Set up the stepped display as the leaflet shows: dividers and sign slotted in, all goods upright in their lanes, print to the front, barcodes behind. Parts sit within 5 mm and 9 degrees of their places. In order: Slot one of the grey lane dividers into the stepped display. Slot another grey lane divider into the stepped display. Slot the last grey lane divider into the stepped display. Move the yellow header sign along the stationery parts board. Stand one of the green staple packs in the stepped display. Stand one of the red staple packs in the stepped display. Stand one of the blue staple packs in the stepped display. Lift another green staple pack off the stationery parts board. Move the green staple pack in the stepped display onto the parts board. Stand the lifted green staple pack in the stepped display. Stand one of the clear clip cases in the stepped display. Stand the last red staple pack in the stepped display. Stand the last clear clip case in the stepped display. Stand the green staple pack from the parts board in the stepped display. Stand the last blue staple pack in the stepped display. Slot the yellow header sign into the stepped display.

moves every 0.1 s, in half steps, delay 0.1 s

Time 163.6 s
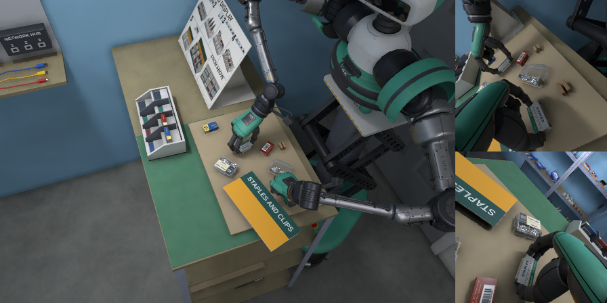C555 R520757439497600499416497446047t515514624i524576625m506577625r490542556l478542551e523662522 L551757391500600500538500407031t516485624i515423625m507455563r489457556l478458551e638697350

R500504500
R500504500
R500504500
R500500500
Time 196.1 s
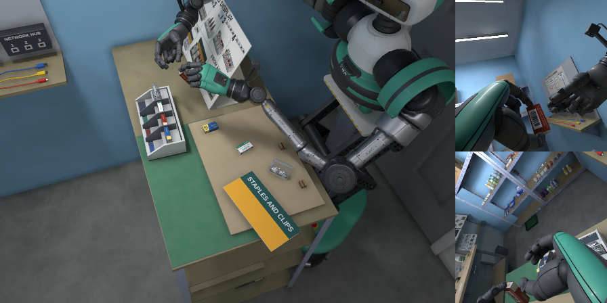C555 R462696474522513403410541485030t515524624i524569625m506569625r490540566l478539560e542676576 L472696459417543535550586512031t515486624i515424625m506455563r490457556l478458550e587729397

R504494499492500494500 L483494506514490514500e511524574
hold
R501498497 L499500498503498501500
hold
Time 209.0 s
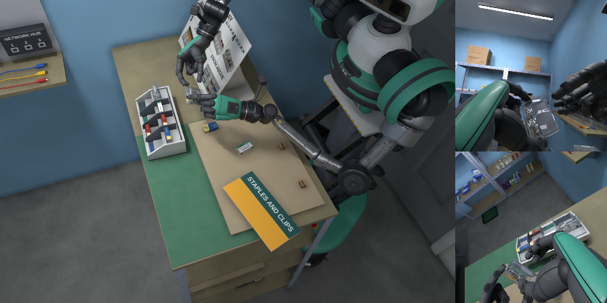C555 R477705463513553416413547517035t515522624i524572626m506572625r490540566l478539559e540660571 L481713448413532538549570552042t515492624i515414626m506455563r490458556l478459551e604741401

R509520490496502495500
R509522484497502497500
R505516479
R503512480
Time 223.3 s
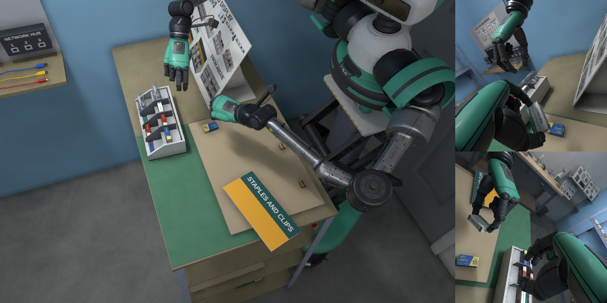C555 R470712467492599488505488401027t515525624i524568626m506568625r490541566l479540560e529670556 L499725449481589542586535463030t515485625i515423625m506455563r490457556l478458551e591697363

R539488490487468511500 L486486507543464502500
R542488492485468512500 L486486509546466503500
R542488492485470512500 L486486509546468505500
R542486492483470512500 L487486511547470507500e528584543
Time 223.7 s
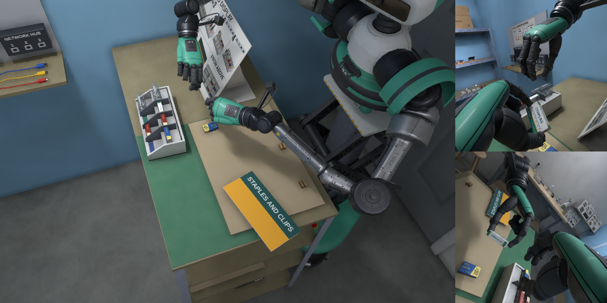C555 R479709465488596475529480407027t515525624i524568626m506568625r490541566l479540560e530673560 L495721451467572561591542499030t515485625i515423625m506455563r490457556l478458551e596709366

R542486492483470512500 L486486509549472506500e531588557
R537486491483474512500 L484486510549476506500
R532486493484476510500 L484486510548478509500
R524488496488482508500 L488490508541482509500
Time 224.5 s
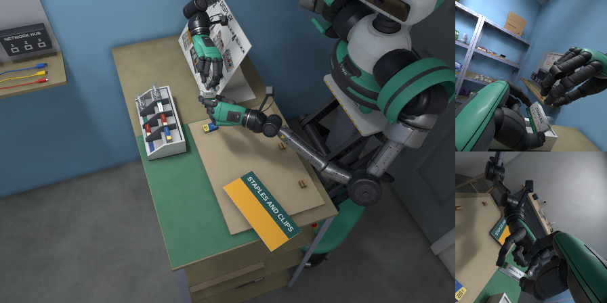C555 R490705461486588455557470423027t515525624i524568626m506568625r490541566l479540560e533677564 L490716453443530577581537546030t515485625i515423625m506455563r490457556l478458551e608738390

R500500500
hold
R502508499
R503520501499500498500e501500502
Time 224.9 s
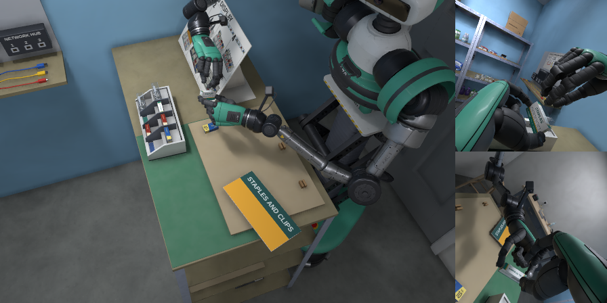C555 R490705461486588455558470424027t515525624i524568626m506568625r490541566l479540560e533677564 L489716453443529577581536546030t515485625i515423625m506455563r490457556l478458551e608739391

R502530499
R498532494
R499530490
R499522490
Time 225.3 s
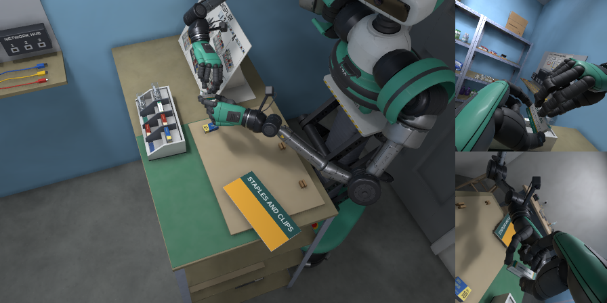C555 R490711461487588455557470424027t515525624i524568626m506568625r490541566l479540560e533678564 L489716453443529577581536546030t515485625i515423625m506455563r490457556l478458551e608739391

R499514492502500499500
R499506496
R500500500500500500500 Lt502486498
hold
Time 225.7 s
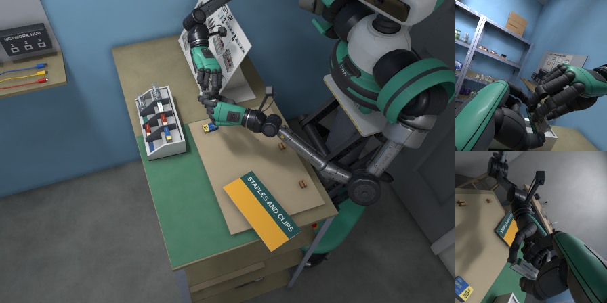C555 R490714459487589455557470424027t515525624i524568626m506568625r490541566l479540560e532679562 L489716453443529577581536546030t515485625i515423625m506455563r490457556l478458551e608739391

hold
Rt500505500i500494500m500495500
hold
Rt500505500i500494500m500495500
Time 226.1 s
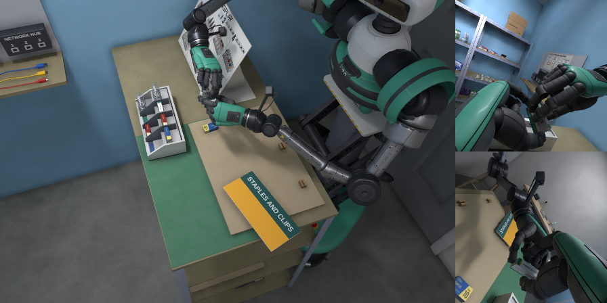C555 R490713459487588455557470424022t515528624i524565626m506565626r490541566l479540560e532679563 L489716453443530577581536546030t516485625i515423625m506455563r490457556l478458551e608739391

R500500500t500504500i500494500m500495500
Rt500504500i500494500m500495500
Rt500504500i500494500m500494500
Rt500502500i499499499m500494499
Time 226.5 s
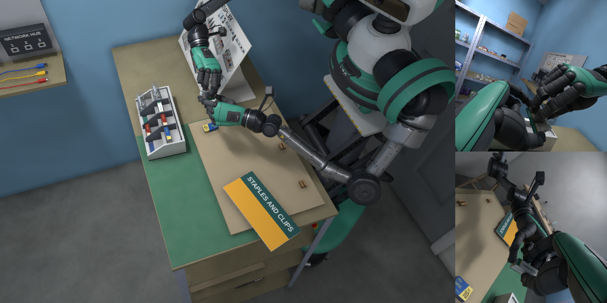C555 R490714459487588455557470424012t515532624i524559626m506559626r490541566l479540560e532680563 L489716453443530577581536546030t516485625i515423625m506455563r490457556l478458551e608739391

Rt500504499i499496499m500498499
Rt500509497i499494498m500497498r500500498l500500498 L502498499
Rt501514495i499492497m500495496r500500497
Ri498492497l500500497
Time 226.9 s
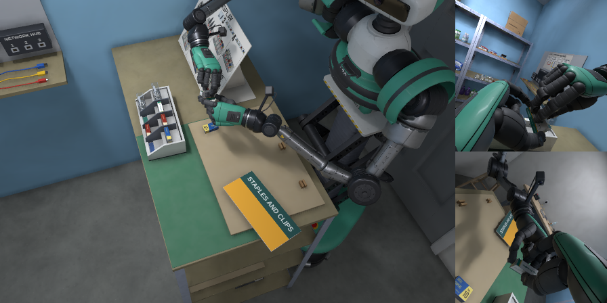C555 R490714459487588455557470424010t515533624i524558626m506558626r490541565l479540558e532679563 L490716453443530577581536546030t516485625i515423625m506455563r490457556l478458551e608739391

Rt501512496r499500497
Rm499494498r499500497l501500498
Rt501511497r500500497l501501498
hold
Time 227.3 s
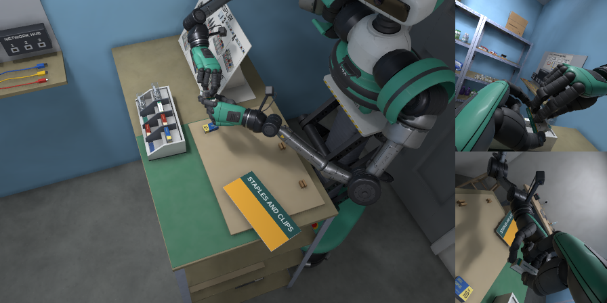C555 R490714459487588455557470424009t515534624i524558626m506558625r490540561l479540556e532680563 L490716453443529577581536546030t516485625i515423625m506455563r490457556l478458551e608739391

Rr500501497l500500498 Lt500493499i501507499
Lt500501500i500501500
Rr500501497l500500498 Li500499500
Lt500501500i500499500
Lt500502500i500498500
Rt501512496r499501499l500501499 Lt500503500i500498500
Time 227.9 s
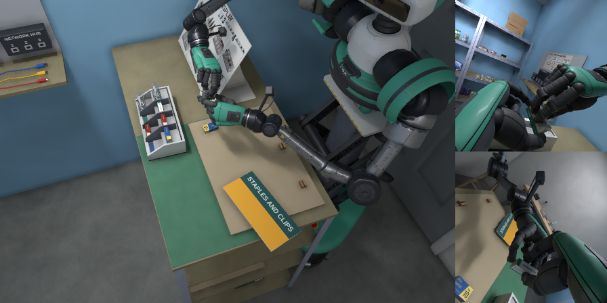C555 R490714459487588455557470424009t515534624i524558626m506558625r490542557l479540552e532680563 L490716453443529577581536546034t515487625i515421625m506455563r490457556l478458551e608739391

Lt500505500i500495500m500501504r500501504l501502502
Lm500502507l500501503
Lt500502500m500502507r500502506l501502505
Lm500500506r500500504l500501504
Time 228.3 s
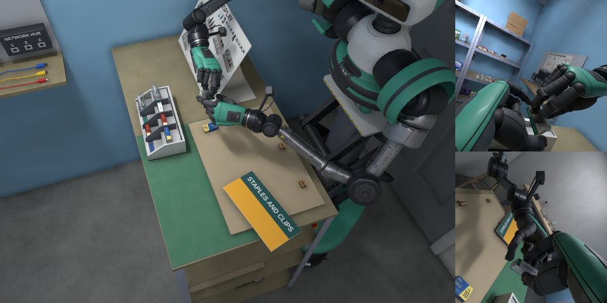C555 R490714459487588455557470424009t515534624i524558626m506558625r490542556l478541552e532680563 L490716453443529577581536546040t515491625i515416625m506457568r490458560l478459554e608739391

R501492502 L507496491m500499505r500499503
R501482508501502497500 L519490476498500501500r500500502l500500502
R493480511507510495500 L525490470490500501500r500500502
R479488507514520491500 L523498475479500501500l501500502
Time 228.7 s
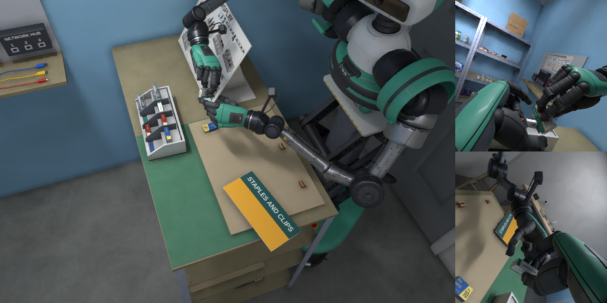C555 R490711461487589456556470423009t515534624i524558626m506558625r490542556l478541551e532679563 L492715450443530576581537546040t515492625i515416625m506457574r490458564l478460558e610739389

R465498504519530487500 L514508491467502503500r500501501
R453508500522538484500e488474479 L506516504455504503500r500501501e481464458
R446514498524544483500 L500520513446506504500l500501501
R444516498524548483500 L499522515446506504500r500501501
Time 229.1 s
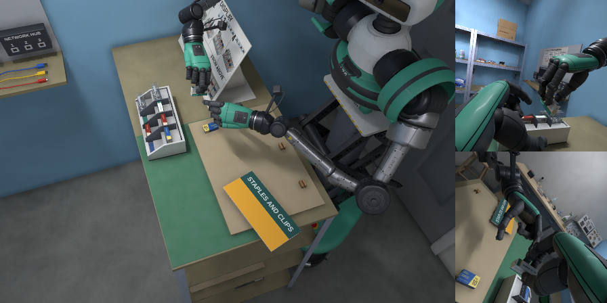C555 R482712462489596473533478408009t515534624i524558626m506558625r490542556l478541551e531675561 L495717449443549566580550532040t515492625i515416625m506456574r490459565l479460559e609734381

R446516498522550484500 L501524515446508504500
R448516497518550485500 L502524516446510504500
R446516498517552488500e489478470 L502524516446510504500
R445516500515552488500e491474469 L500524517446512504500
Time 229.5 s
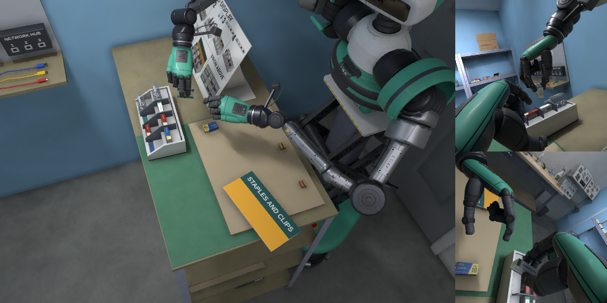C555 R470716462494599491496491401009t515534624i524558626m506558625r490542556l478541551e527671554 L495723452445570546580560506040t515492625i515416625m506456574r490460566l479461560e603726375

R445516500512552492500e491476467 L499524515446514504500
R447518500510554492500e489480464 L501524515448514503500
R447518500508554493500e491482463 L502524516448516503500
R447516500507554495500 L502524516448518503500
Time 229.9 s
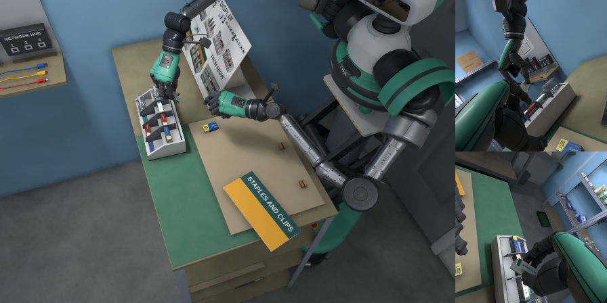C555 R459720462501600501458501409009t515534624i524558626m506558625r490542556l478541551e525666547 L495729454446581521577558474040t515492625i515416625m506456574r490460566l479461560e595719373

R448518502506556498500 L502526516450518503500
R445516500504556499500 L500526517451520505500
R448520502502556499500 L502528516451522505500
R448520502501556502500 L502526516450522503500e464460511
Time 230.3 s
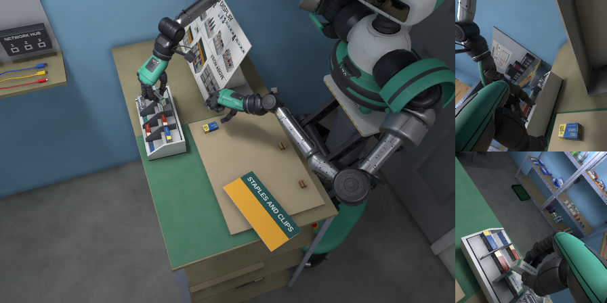C555 R447723463504600504425506434009t515534624i524558626m506558625r490542556l478541551e523664538 L494735457445583498570545444040t515492625i515416625m506456574r490460566l479461560e587712374

R450522503499552504500 L501526515452522502500e462458513
R456528501498546507500 L501526515452524502500
R465540502498534505500 L502528512454526501500
R473550501499520503500 L503526514456526503500
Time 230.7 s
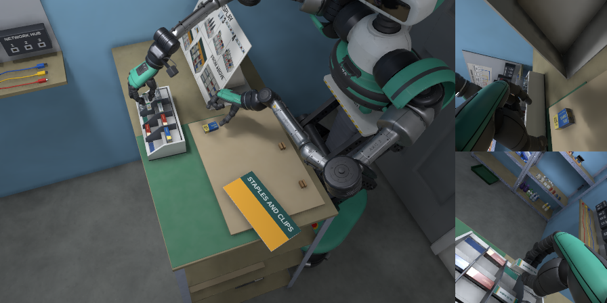C555 R437729463503600501407503465009t515534624i524558626m506558625r490542556l478541551e522664528 L495740460441578478558521421040t515492625i515416625m506456574r490460566l479461560e579704377

R484552502501508502500 L502522512465522502500
R491540499 L501514508475516500500
R496522501 L501508504485510499500
R500508500e500498494
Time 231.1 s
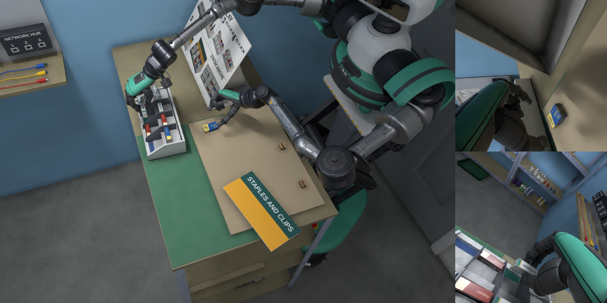C555 R434738463502600501405502470009t515534624i524558626m506558625r490542556l478541551e521670523 L494744462437571469545501411040t515492625i515416625m506456574r490460566l479461560e574699380

R502500499
hold
hold
hold
R499504503498502501500 L500504500t500498500i500503500
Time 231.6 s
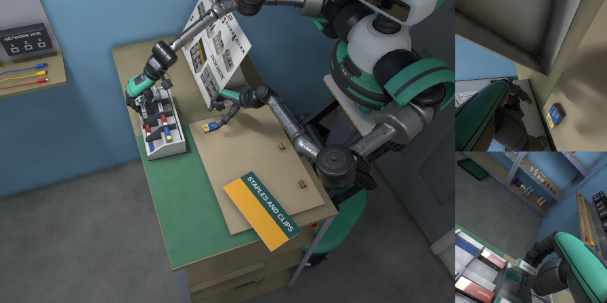C555 R434739463502600501405502470009t515534624i524558626m506558625r490542556l478541551e521670522 L495744462437571469544500410040t515492625i515416625m506456574r490460566l479461560e574698381

R499508503 L500510500t500493500i500505500
R499514503499502498500 L500514500t500491500i500505500
R498518501499502498500 L498516501t500497500i500505500
R498524501 L498518501499500503500t499497500i500504500
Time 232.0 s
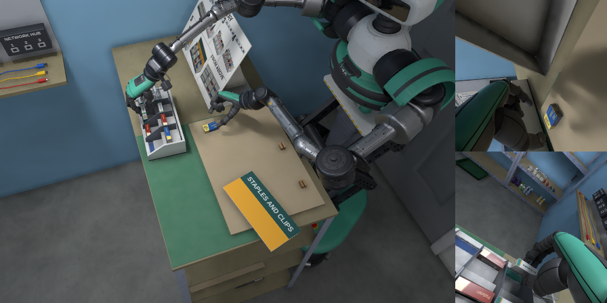C555 R434741464502600500404502471009t515534624i524558626m506558625r490542556l478541551e521671522 L494747462437571469544500410031t516485625i515420625m506456574r490460566l479461560e574699381

R500528500 L500518500t500500499i500502500
R502532499 L502518499t500494499i500506499m500500499r500500498l500499499
R502530499 L500520500t500501500i500501500m500500501r500499500
R500528500 L500524500t500496500i500505500m500500499r500500499
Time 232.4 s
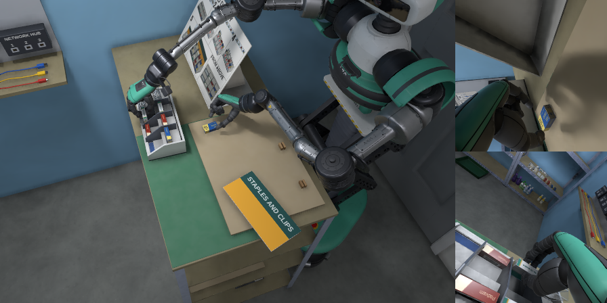C555 R434747464502600500404502472009t515534624i524558626m506558625r490542556l478541551e521674521 L494751462436570468544500410025t515482624i515426625m506456574r490460565l478461559e575701382

R500522500 L500524500t500501500i500498500m500500501r500500501l501500501e501508504
R500518500 L502520499i500498500e501504502
R500512500 L502514499t500501500
hold
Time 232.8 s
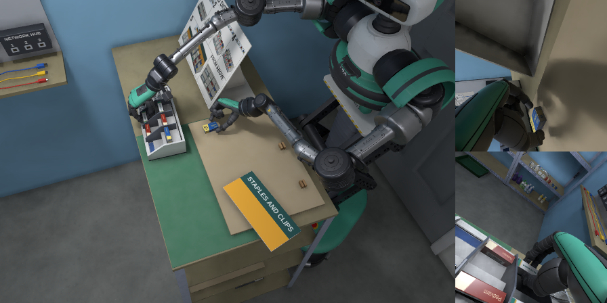C555 R433752464502600500404502472009t515534624i524558626m506558625r490542556l478541551e521678519 L494755462436570468544500410026t515482624i515425625m506457574r490460566l479461560e575703383

L500502500
hold
R501500502
Rt501509497i499495498m500496498 Lt500497500i500502500
Rt500503499i500498499m500499499 Lt500495500i500505500
R500500500t500499500i500501500m500501500
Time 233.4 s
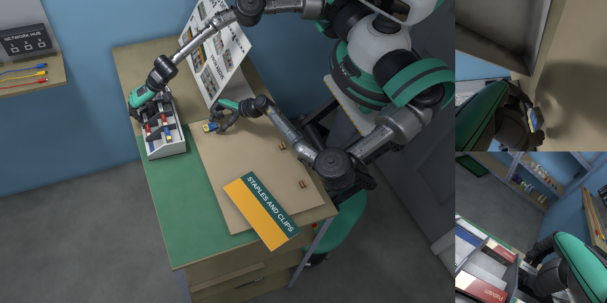C555 R434752464502600500404502472009t515534624i524558626m506558625r490542556l478541551e521678519 L494756462436570468544500410026t515482624i515425625m506457575r490460566l479461560e575704383

Rt500499500i500501500m500501500 Lt500496500i500504500
Rt500498500i500502500m500502500 Lt500497500i500504500
Rt500498500i500503500m500503500 Lt500497500i500504500
Rt500497500 Lt500497500i500504500
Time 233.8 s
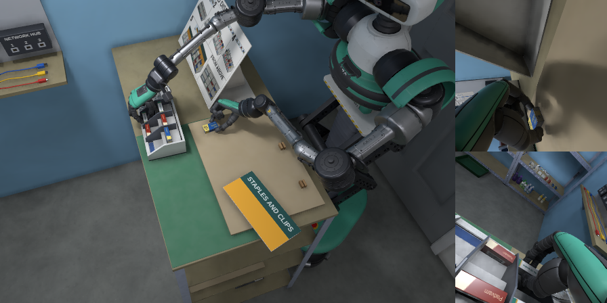C555 R433752464502600500404502472013t515531624i524559626m506560625r490542556l478541551e521678519 L494756462436570468544500410018t515476624i515430625m506457575r490460566l479461560e575704383

Rt500499500i500504500m500503500r500499502l500499502 Lt500497500i500504500
Rr501497503 Lt500496500i500505500
Ri500501500r500499506l501498505 Lt500498499i500503499
Rr500500504l500499504 Lt500493498i501507498m500500498r500500498l500500498
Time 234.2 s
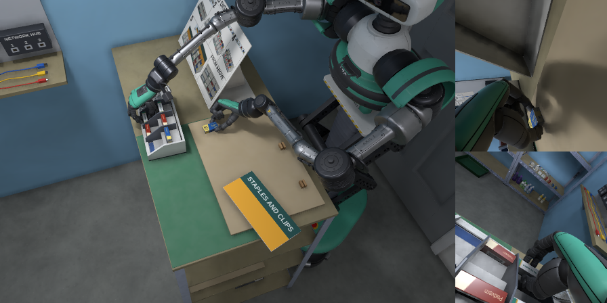C555 R433753464502600500404502472019t515530624i524564626m506563625r490541558l478541553e521678519 L494756462436570468544500410014t515474624i515433626m506457575r490460566l479461560e575704383

Rr500500503l500500502 Lt501488497i502511497m500500497r500500497
Rr500500502l500500502 Li502511497m500500497r500500497l500500497
Rr500500502l501499503 Lt501488497i502512497m500500497r500500497
Rr500500502 Li501512497m500500497r500500497l501500498
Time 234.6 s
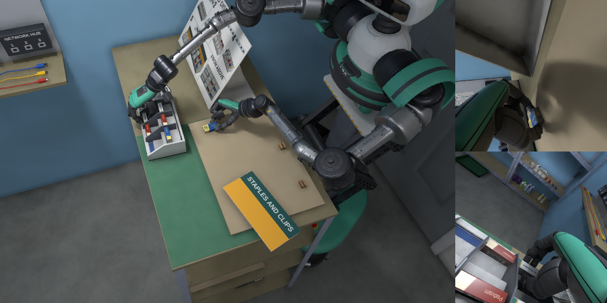C555 R433753464502600500404502472019t515530624i524563626m506564625r490540563l478540557e521678519 L494756462436570468545500410013t515473624i516434625m506456572r490460564l479461558e575704383

Rr500500502 Lm500500497r500500497l501499498
Rr500500502 Lm500500497r500500497l501499498
R500496500t500497500i500503500m500503500 L500496500m500500497l500500498
R500478500i500504500m500504500 L500478500m500500497r500499497l500500498
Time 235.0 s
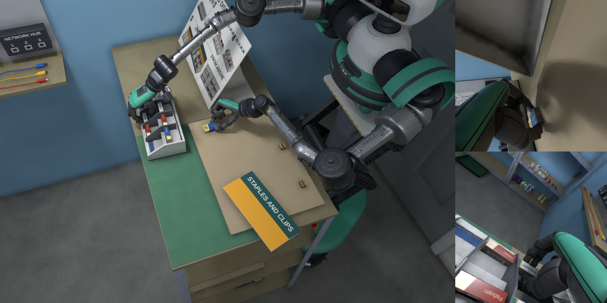C555 R433753464502600500404502472019t515530624i524563626m506564625r490540566l479538560e521678519 L494756462436570468544500410012t515473624i515434625m507456568r490460560l479460554e575704383

R503456501498502501500m500503500 L500458500502498499500
R505428509491506499500 L502440493508492499500m500500497l500499498
R509410518483512493500e502446548 L502430489515486499500
R515404524473520488500e507444561 L503436484525478500500m500499498r499499499
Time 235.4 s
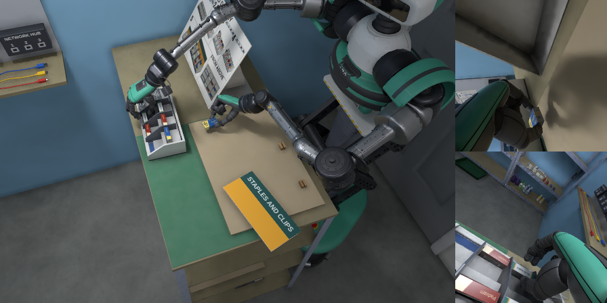C555 R434744464502600498404502473025t515527624i524567626m506567625r490540566l479538560e521673523 L494749461437571469547502412012t515473624i515434625m507456565r491459557l479460552e575701381

R523410528465526485500 L502448482534472501500
R528426526459528481500 L500460483541468502500
R531442521457530479500 L498462484543466502500r500499499l500499499
R531462517458530477500 L499462485544468504500e522528490
